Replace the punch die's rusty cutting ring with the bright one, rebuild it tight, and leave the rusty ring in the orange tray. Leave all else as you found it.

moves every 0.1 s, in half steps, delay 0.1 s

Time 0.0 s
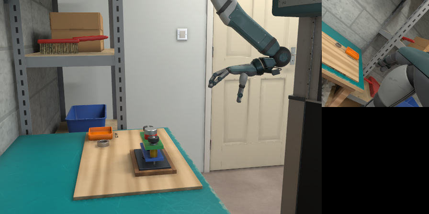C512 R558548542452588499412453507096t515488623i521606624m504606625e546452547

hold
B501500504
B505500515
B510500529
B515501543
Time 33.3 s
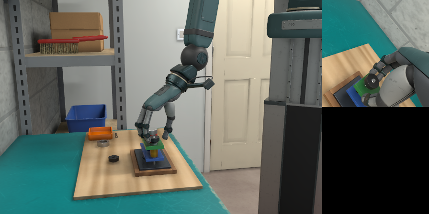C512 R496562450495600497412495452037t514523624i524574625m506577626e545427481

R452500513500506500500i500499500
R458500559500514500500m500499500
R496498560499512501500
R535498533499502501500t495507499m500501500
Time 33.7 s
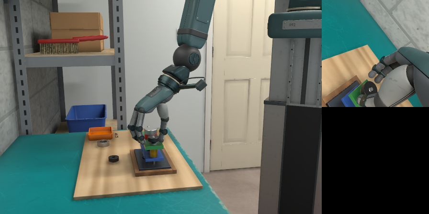C512 R489563453496600498410495456035t516520624i524570625m506570625e543428484

R552500483500492500500t499502500
R542500444500486500500
R508502439501488499500i500492499
R472502463501496499500t501500500m501493499
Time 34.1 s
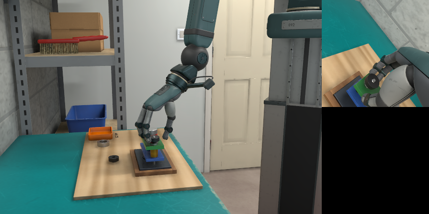C512 R497562449495600497413495452036t514523624i524572625m506576626e546428479

R452498513500506500500
R458498559500514500500m500499500
R496498560499512501500i500501500
R535500533499502501500t495506499m500501500
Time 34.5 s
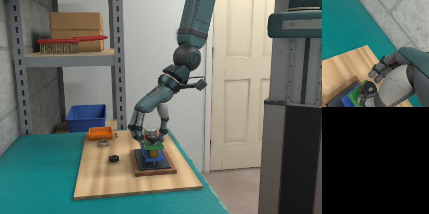C512 R489562453496600498410495456035t517520624i524570625m506570625e543428484

R550500484500492500500t499502500
R542500444500486500500i500498500
R508502439501488499500i500491499
R472502460501496499500m501493499
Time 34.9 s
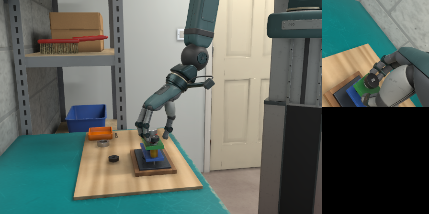C512 R497562449495600497413494452036t515523624i524573625m506576626e546427480

R452500513500506500500i500499500
R458500559500514500500m500499500
R496498560
R535498533t495506499
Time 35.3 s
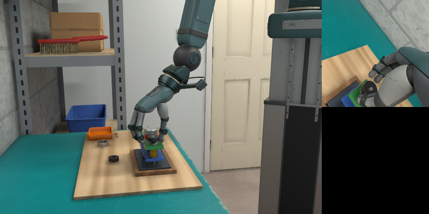C512 R490563452496600498411496455038t519518625i524570625m507570625e544429483

R550500484500492500500t499502500
R542500444500486500500
R508502439501488499500t501500500i500491499
R473502461501496499500
